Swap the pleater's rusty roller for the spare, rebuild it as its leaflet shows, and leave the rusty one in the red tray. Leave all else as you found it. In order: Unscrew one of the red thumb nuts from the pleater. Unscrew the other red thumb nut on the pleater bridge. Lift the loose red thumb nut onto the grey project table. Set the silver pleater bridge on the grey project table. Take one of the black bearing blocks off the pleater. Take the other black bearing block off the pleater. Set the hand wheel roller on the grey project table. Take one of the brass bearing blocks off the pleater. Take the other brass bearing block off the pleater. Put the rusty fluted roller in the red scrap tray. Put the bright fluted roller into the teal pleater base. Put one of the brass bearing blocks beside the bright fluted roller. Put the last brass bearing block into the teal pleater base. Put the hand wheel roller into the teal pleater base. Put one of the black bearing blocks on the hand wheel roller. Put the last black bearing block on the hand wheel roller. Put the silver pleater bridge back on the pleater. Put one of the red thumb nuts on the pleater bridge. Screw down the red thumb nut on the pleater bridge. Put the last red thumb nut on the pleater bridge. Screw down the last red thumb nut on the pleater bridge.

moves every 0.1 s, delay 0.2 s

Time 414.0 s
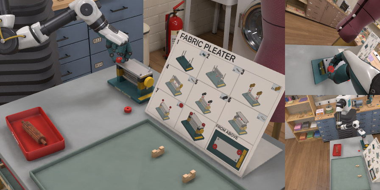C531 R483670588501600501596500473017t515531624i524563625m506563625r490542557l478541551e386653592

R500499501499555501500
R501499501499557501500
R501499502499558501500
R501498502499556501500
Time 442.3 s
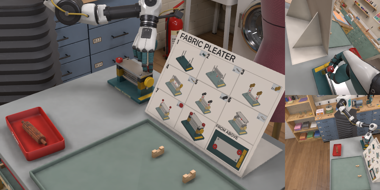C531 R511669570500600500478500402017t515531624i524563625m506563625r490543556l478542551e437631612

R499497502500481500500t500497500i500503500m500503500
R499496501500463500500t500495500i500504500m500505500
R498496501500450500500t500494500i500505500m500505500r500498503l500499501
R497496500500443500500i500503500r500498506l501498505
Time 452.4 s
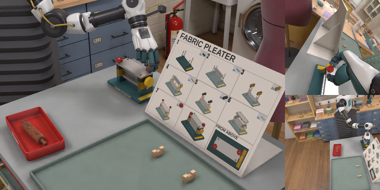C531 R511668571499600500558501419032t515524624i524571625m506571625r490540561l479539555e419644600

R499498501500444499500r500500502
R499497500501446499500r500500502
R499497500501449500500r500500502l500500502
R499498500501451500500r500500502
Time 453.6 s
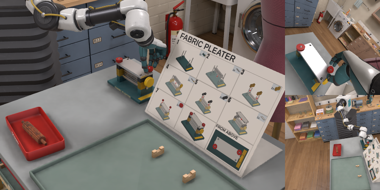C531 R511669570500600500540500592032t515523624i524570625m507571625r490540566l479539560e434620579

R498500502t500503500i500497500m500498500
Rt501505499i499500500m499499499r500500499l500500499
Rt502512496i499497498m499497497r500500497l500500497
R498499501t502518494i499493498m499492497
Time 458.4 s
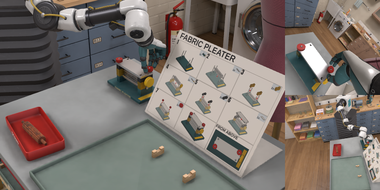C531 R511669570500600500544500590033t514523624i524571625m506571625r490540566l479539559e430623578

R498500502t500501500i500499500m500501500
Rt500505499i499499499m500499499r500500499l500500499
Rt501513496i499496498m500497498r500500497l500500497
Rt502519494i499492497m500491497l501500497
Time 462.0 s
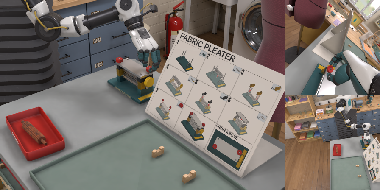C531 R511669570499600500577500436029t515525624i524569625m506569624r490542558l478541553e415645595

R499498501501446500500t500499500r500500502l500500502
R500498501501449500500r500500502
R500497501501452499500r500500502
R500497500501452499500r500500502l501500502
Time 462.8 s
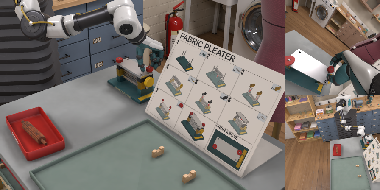C531 R511669570500600499573501568032t515523624i523570625m506570625r490540565l479540559e419630574

R499498502500472500500
R499498501500476500500t500508500i500492500m500490500
R498500502500487500500t500502500i500499500m500498500
R498500502i500499500m500498500
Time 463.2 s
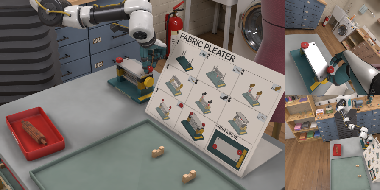C531 R511669570500600500529500596031t515524624i523569625m506570625r490540566l478539560e438616581

R497500501t500503500i500496500m500495499
Rt500503500i500496500m500495500
Rt500504500i500496500m500499500
Rt500501500i500499500m500498499
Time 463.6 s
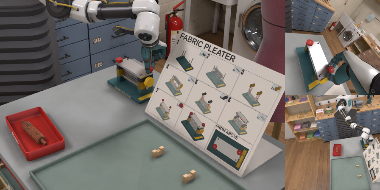C531 R511670570500600500523500597024t515527624i524566625m506565625r490540566l478539560e439615582

R498499501500504500500t500509498i499496499m500494498r500500498l501500499
R498499501500515500500t501514496i499493498m499491497r500500497l501500497
R498498500499524500500t501514496
R498498500500527500500t502515495i499493497m499492496r500500497l501500497
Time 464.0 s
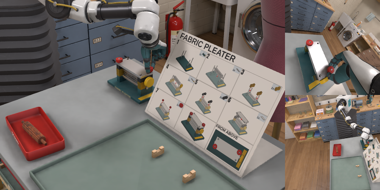C531 R511670570500600500525500597020t515529624i524563625m507564626r490540566l479539559e438616581

R498498501500528500500t502516495i499492497m500490496r500500497l501501497
R498498501500535500500t502517494i499491497
R498498502500542500500r500500497l500500498
R497498502500546499500l500500498
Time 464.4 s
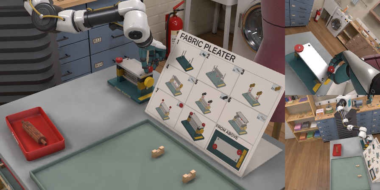C531 R511670570499600500563501577017t515531624i524563625m506563625r490540561l479539555e421629575

R498498502500548499500
R498498502500549500500t503516495i498491497m500489495r500501498l500501498
R498498502500552500500
R498498502499554500500
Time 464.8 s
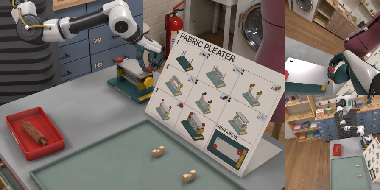C531 R511670570500600500596500529017t515532623i525563625m506564626r490540559l479540553e411637576

R498498502499556500500r499501499l500501499
R498498502500559501500
R498498502500561501500
R499498502499561501500m499489496r500501499l500501500
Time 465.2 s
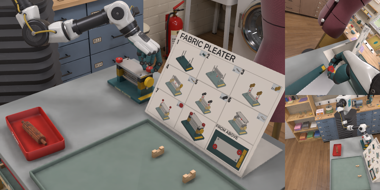C531 R511670570500600501582500443017t516532623i525563625m507564625r490541557l478541551e416645597

R499498502499559501500
R499498502499556501500
R498497502499545501500
R498497502499525500500
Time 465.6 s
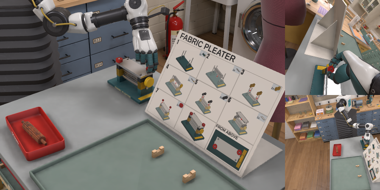C531 R511670570500600501519501402017t517531624i524563625m506563625r490542556l478542551e428639608

Rt500510497i498494498m500494498
Rt500502500i500499500m500499500
R498497502500492501500t500498500i500502500m500502500
R498497502500473501500t500497500i500503500m500504500
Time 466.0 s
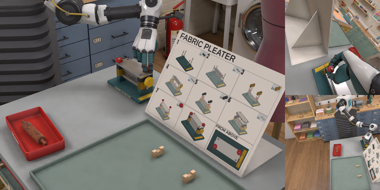C531 R511670570501600500477500403018t517531624i524563625m506563625r490542556l478542551e438631612

R498496501500456500500t499494500i500505500m500506500r500499501l500499501
R498495501500446499500i499505500m500506499r500497503l500500503
R498495500500442499500t499496500r500499506l500499504
R499496500500440500500t499498500i499501500m500501500r500499505l501498506
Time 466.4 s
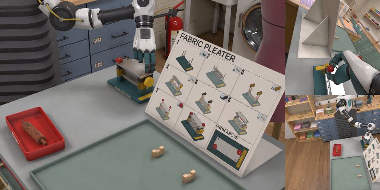C531 R511669571500600500522500403027t517526624i525568625m506568626r490542557l478542552e425641607

R500497500500440500500
R500498500501441499500r500500502l500500502
R499498501501444499500r500500502l500500502
R499497501501447499500r500500502
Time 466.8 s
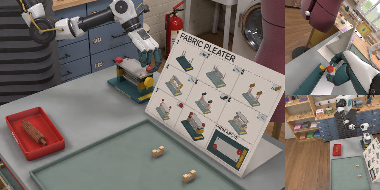C531 R511669570499600499584501446032t516523624i523570625m506571625r490540562l478540557e415645595

R499497501501450500500r500500502
R500497500501451500500r500500502l501499501
R500498500501452500500
R500498500501454500500
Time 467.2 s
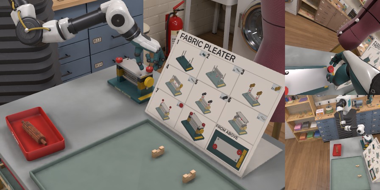C531 R510669570499600499595501531032t516523624i523570625m506570625r490540565l478540559e413635575

R500497500501459500500
R500497501501465500500
R499498501501470500500
R499499501500472500500
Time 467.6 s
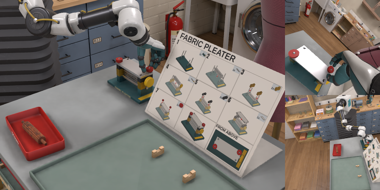C531 R511669570500600499562501578032t516523624i523570625m506570625r490540566l479539560e424628575

R498499501500477500500t499508500i500491500m500490500
R498499503500487500500t500502500i500499500m500499500
R498500502t500508498i500497499m500496498r500500498l500500498
Rt501515496i499493498m500493497r500500497
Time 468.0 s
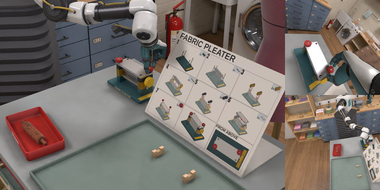C531 R511669570500600501524500597024t515527624i523566625m506566626r490540566l479539560e439615582

Rt502520495i499490498m500490497r500500497l501500497
Rt502517495r500500497
Rm500491497r500500497l501501497
R498498502500505500500t501517495i499493498r500500497
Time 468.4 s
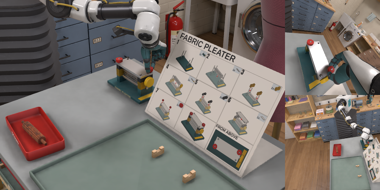C531 R511670570500600500522500597018t515531623i523563625m506565625r490540563l479539558e439615582

R498498501500515500500r500500497l500500498
R498498501500523500500r500501497l500500498
R498498501500527499500
R498498502500529499500r500501498l500501498
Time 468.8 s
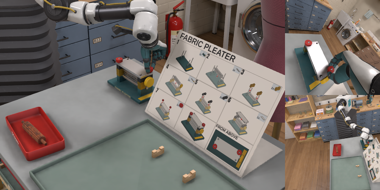C531 R511670570500600500536500593018t515531624i524563625m507564625r490540560l479539554e432622579

R498498502500534500500
R498499502500542500500
R498499501500546500500t504517494m499490496r499501499l500501499
R498498501500548500500
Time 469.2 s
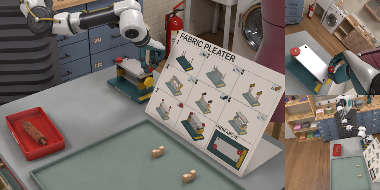C531 R511670570500600500575500566017t514531624i524563625m507565625r490541557l479540552e417632574

R499499502500548500500
R499499502500551500500t503516495i499492498r500502499l500501499
R499499502499554500500
R499499501499557501500
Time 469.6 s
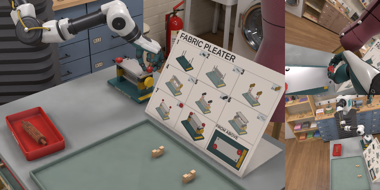C531 R511670570500600501600500502017t515532623i524563625m506565625r490542556l478541552e410642582

R499499501499559501500
R499499501499560501500
R499499501499561501500
R499499501499560502500
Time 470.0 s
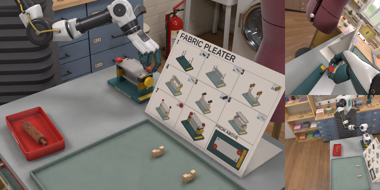C531 R511670570501600501576500435017t516532624i524564625m506564625r490543556l478542551e416645597

R499498502500556502500
R499498502499545501500
R498498501499524501500
Rt500510497i499495498m500495498
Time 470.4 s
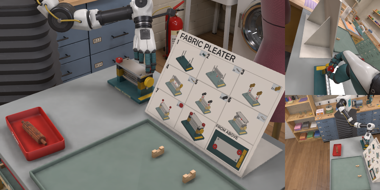C531 R511670570501600501499501400017t517532624i524563625m506564625r490543556l478542551e433636610

Rt500502500i500499500m500499500
R498498501500492500500t500498500i500502500m500502500
R498497501500473500500t500497500i500504500m500504500
R498496501500457500500t499494500i500506500m500506500r500499501l500499501
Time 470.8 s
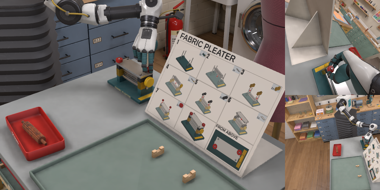C531 R511670570500600500478500402018t517531624i525564625m506564625r490543556l478542551e438631612

R498495501500447500500t499494500i499505500m500505500r500499502l501498504
R498495501500442500500t499496500m500502500r500498506l500499503
R499497500500440499500t499498500i499500500r500499504l501498505
R499497500500440499500r500499506l500500503
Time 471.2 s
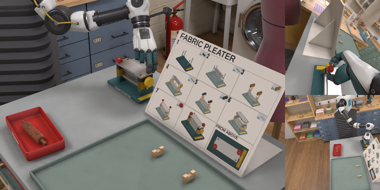C531 R511669570500600500533500405030t516525624i524570625m506570625r490542557l478541552e426641607

R499497501500442499500r500499505l500500503
R500497501501444499500r500499503l500500502
R500498501501446500500r500500502
R499498500501449500500l501500501
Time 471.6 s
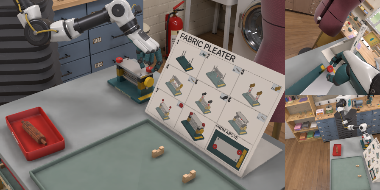C531 R511669570499600499594500465032t515524624i523570625m506570625r490540564l478540557e412644589

R500497500501452500500l501500501
R500497500501453500500
R500497501502453500500l500499501
R500497501502458500500
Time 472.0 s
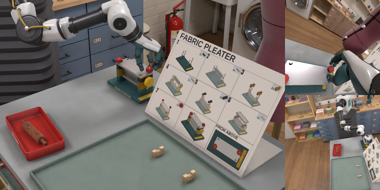C531 R511669570499600498588501547032t515524624i523570625m506570625r490540566l479540559e416633574

R500497501501466500500
R499499501500471500500
R499499501500472500500
R499498501500476500500t500508500i500492500m501493500
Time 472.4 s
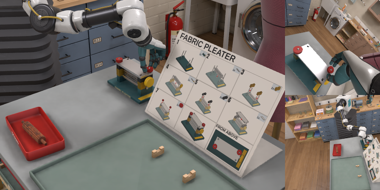C531 R511669570500600500553500585032t515524624i523570625m506570625r490540566l478539559e427625577

R499499502500486500500t500502500i500499500m501500500
R498500502i500499500m500499500
Rt500503500i500495500m500496500
Ri500495500m500496500
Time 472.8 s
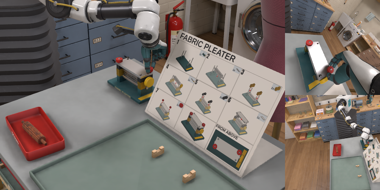C531 R511669570500600501523500597023t515528624i523566625m507566625r490540566l478539560e439614582

R498498501i500494500m500496500
Ri500498499m500499499
R498498501500504499500t501510497i499494498m499495498r500500498l501501498
R498498500500514499500t501517495i499492497m499492497r500500497
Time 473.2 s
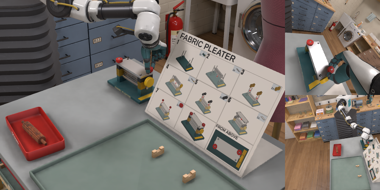C531 R511670570500600500522500597020t515529624i524563626m507565625r490540566l478539560e440614582

R498498500500522500500t501513496i499494498m500494498r500500497l501500497
R498498501500526500500i499493498r500500497l501500498
R498498502500527500500t502513496i498492498m500494498r500500497l500500498
R498498502500533500500t502515495i498491497m500493497r500500497l500500498
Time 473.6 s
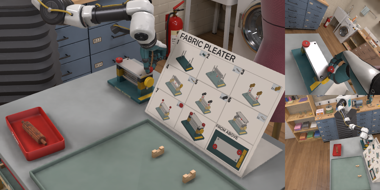C531 R511670570500600500539500592017t515531624i524563625m506564625r490540563l479540557e432622579

R498498502500540500500t503517495i498490497m500492497r500500497l500500498
R498498501500545500500l500501498
R498498501500547500500t505517495m499491497r500501497l500501498
R498498502500548500500l500501498
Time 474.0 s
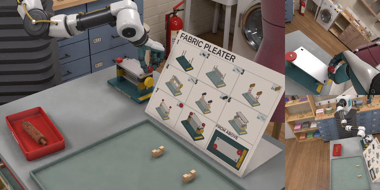C531 R511670570500600500578500562017t513531624i524562625m506564625r490540560l479540554e418632574

R499499502499550500500
R499499501499553500500t506516495m500490496r500501499l500501499
R499498501499557501500
R499498501499560501500
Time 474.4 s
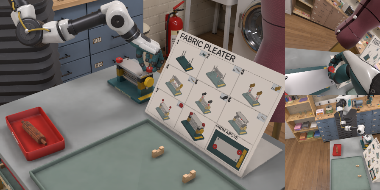C531 R511670570500600501600500497017t513532624i524562625m506564625r490541557l478541552e410641581

R498499501499561501500t507516494r499501499l500500499
R498499501499561501500
R499498501500560502500t511516494i497489496
R499498502500557502500
